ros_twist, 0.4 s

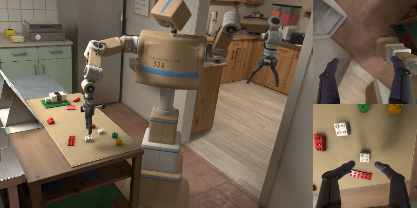R 487 -370 81, 0 0 -100, 89 46 0, 48, tips 0 -32 146, 0 32 146. L 298 499 384, 0 0 -100, 0 -100 0, 126, tips 0 75 146, 0 -74 147. Base. Camera 1830 62 831, -92 -6 -38, -11 99 9

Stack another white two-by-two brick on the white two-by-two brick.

right_twist: {linear: {x: 0.004, y: 0.004, z: -0.001}, angular: {x: 0.00, y: 0.00, z: 0.00}}
right_gripper: {position: 0.048}
right_thumb: {thumb_x: 0.000, thumb_y: 0.000, thumb_z: 0.000}
right_index: {index_x: 0.000, index_y: 0.000, index_z: 0.000}
left_twist: {linear: {x: 0.006, y: 0.005, z: -0.004}, angular: {x: 0.00, y: 0.00, z: 0.00}}
left_gripper: {position: 0.126}
left_thumb: {thumb_x: 0.000, thumb_y: 0.000, thumb_z: 0.000}
left_index: {index_x: 0.000, index_y: 0.000, index_z: 0.000}
cmd_vel: {linear: {x: -0.001, y: -0.001}, angular: {z: -0.001}}
